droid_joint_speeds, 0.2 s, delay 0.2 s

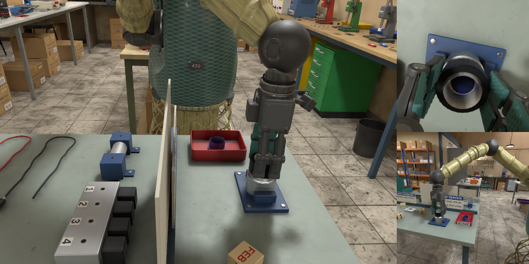R joints 128 -1 41 81 144 60 143, 800 119 942, 0 0 -100, 100 -8 0, 56. Torso joints 545. Base. Camera 1298 -52 1270, -88 6 -46, 5 100 4

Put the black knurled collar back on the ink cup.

[-0.11, 0.12, 0.19, -0.02, -0.25, 0.11, -0.83, 0.37, 0.000, 0.000, 0.000, 0.00]
